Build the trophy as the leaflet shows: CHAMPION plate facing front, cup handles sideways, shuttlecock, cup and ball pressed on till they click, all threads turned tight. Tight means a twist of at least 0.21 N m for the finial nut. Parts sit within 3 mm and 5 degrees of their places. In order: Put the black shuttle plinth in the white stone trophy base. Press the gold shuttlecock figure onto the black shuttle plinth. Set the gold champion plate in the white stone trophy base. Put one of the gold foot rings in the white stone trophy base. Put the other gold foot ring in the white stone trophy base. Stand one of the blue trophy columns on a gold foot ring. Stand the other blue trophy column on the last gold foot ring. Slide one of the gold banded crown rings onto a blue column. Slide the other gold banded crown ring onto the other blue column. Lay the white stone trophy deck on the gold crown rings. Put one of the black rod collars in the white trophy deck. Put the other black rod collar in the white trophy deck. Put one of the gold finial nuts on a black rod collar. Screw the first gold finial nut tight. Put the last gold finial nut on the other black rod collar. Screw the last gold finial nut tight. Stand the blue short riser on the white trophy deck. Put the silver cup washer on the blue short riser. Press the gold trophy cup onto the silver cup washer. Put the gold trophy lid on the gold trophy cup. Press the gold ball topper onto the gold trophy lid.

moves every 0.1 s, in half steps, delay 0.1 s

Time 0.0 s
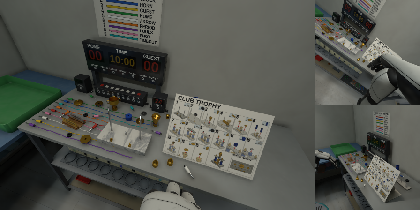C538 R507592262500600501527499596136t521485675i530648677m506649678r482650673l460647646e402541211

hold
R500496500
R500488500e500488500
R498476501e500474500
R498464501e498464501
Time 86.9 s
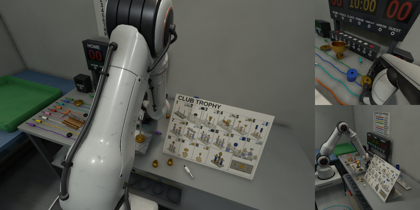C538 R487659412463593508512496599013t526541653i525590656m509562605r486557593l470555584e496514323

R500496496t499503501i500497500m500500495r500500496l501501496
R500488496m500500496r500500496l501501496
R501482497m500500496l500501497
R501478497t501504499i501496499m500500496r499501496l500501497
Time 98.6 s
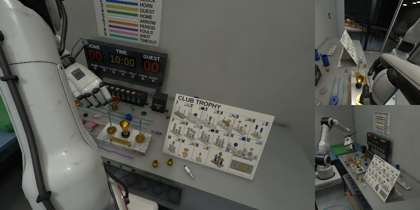C538 R455603380532592522567495426019t524538655i524596656m509562605r486557594l469555585e457506306

R507498497 B499459500
B499449500
B499443500
B499442500
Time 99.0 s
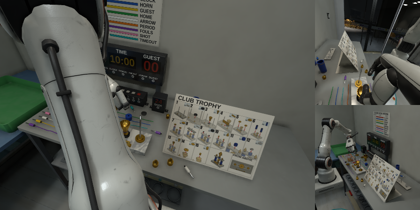C538 R474603374532592522567495426019t524538655i524596656m509562605r486557594l469555585e474506301

B498444500
B498449500
B499458500
B500470500
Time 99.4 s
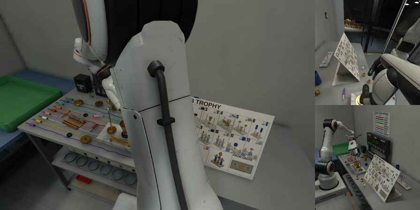C538 R496603367532592522567495426019t524538655i524596656m509562605r486557594l469555585e497506294

B500485500
hold
hold
hold
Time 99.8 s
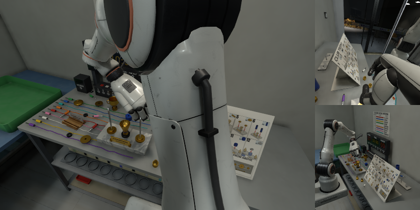C538 R502603366531592522567495426019t524538655i524596656m509562605r486557594l469555585e505506292

hold
hold
Rt500499502i500502504m500500502
Rt500490513i498514515m499502518
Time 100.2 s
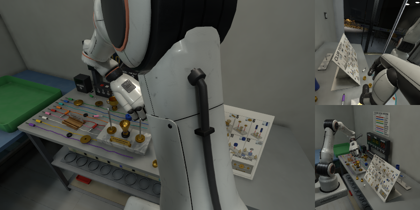C538 R502603366532592522567495426020t524538655i524596656m509562605r486557594l469555585e504506292

Rt499471522i500532521m498516548
Rt501459519i505545515m499558566
Rt499457507i507533506m499576551
Rt498474499i505517499m501563523
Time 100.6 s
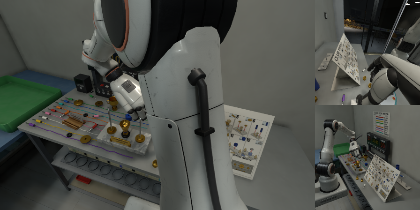C538 R502603366532592522567495426092t524503678i526638679m507595667r486557594l469555585e505506292

Ri506506499m502533503
Rt498497499m502516500
hold
R502494499500498500500t499508501i501494501m500494500
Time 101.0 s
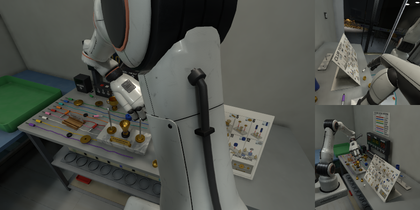C538 R502603366532592522567495426136t522485675i533649677m509647678r486557594l469555585e505506292

R504476499499492503500t500514501i500488501m500488500
R506456500497486503500t500515501i500488500m500488500
R514442507496482506500t500512500i500489500m500489500
R520436518496478506500t500513500i501489500m500488500
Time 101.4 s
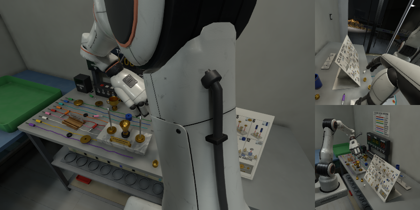C538 R502597366528593523573495432115t522499677i533636678m509636678r486557594l469555585e506504289

R529438529495476504500t500514500i500488500m500488500
R540442540495474504500t500513500i500489500m500488500
R549458551493474505500t500511500i500488500m500488500
R554468558493474505500t500510500i500488500m500488500
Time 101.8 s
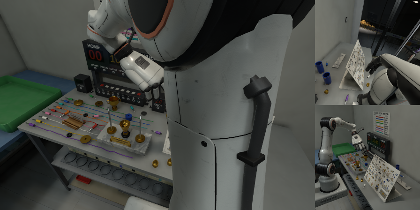C538 R509584374519595524585497447085t521515677i533621678m509620678r486557594l469555585e512501283

R556480559494474502500t500509500i500488500m500488500
R556490559496474501500t500509500i500489500m500495500
R557496561494474502500t500502500i500495500m500495500
R557502561494474502500t500502500i500496500m500496500
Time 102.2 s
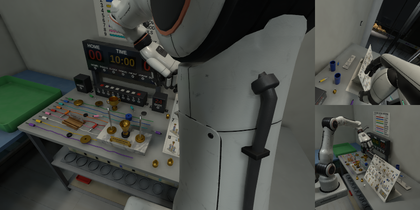C538 R521580387511597521594497466060t521526677i534606678m509608678r486557594l469555585e515501285

R557506561494474502500t500499500i500499500m500499500
R556510559494474502500t500504500i500496500m500499500r500500498l501500498
R554518558494472502500t500502500i500499500m500499500r500499500l501500500
R554522558496472501500t500502500i500499500r499500500
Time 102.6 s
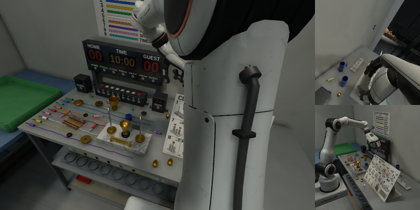C538 R532582401505599515599498486056t521527677i533603678m509606678r486557593l470556584e518502291

R550532555496474501500i500502500r500500501l500500501
R547538552496474501500
R543550547494472500500i500501500
R539558543494472500500
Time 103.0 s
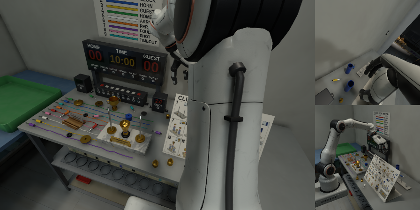C538 R543590413500599510600499506055t522528677i534605678m509604678r486557594l470555585e522506298

R531568535496474500500
R524572527496474500500
R516572517496474500500
R511568511497478499500
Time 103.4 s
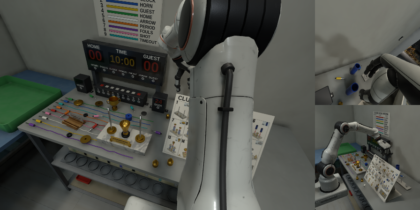C538 R549605421499600503596500527055t522528677i534605678m509604678r486557594l470555585e524510305

R506560504497482499500
R503554501497484499500
R500542500500490500500
R499532498500496500500
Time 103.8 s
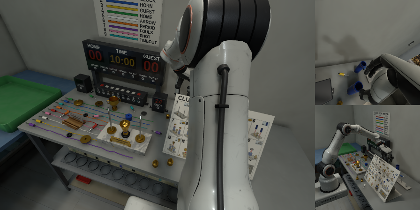C538 R551618422499600500592501540055t522528677i534605678m509604678r486557594l470555585e525513308

R499516496
hold
R501496497
hold
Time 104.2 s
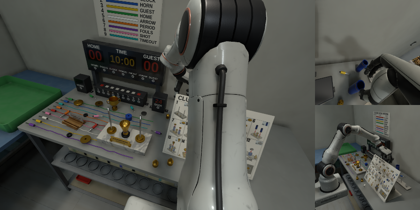C538 R550621422500600500591501541055t521528677i534605678m509604678r486557594l470555585e525514310

R501504497
R499522498
R499540498502498499500
R499550498
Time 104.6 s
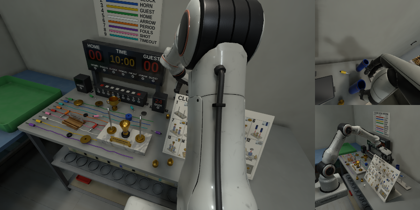C538 R550624422500600500591500541055t521528677i534605678m509604678r486557594l470555585e525514310

R500546496
R501536497
R501526497
R500512496
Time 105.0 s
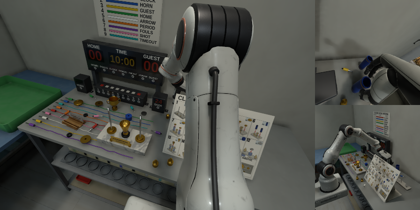C538 R550634422500600500591500542055t521528677i534605678m509604678r486557594l470555585e525517314

hold
hold
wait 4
R499498498
hold
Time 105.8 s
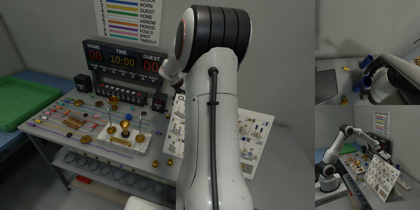C538 R550635422500600500591500542055t521528677i534605678m509604678r486557594l470555585e525518314

hold
Ri500499500
R501496497t500505500i500495500m500495500
Ri500495500
Rt500505500i500495500m500495500
R501500497t500504500i500495500m500495500
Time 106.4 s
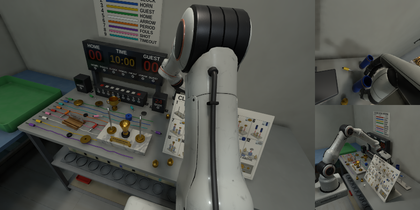C538 R550635422500600500591500542048t522532677i534601678m509601678r486557594l470555585e525517314

Rt500504500i500495500m500495500
Rt500504500i500495500m500495500
Rt500504500i500495500m500495500
Rt499500500i500494500m500495500
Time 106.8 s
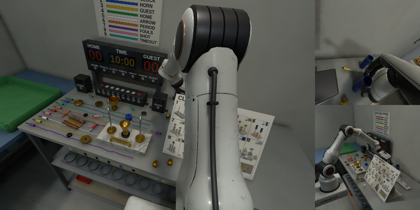C538 R550635422500600500591500542038t522536677i534595678m509595678r486557594l470555585e525518314

Rt500505499i500498499m500498499
Rt501515497i499495498m500495498r500500497l500501497
Rt502526493i499492497m500492496r500500496l501500496
Rt502526493i498489497m500490496r500500496l501501496
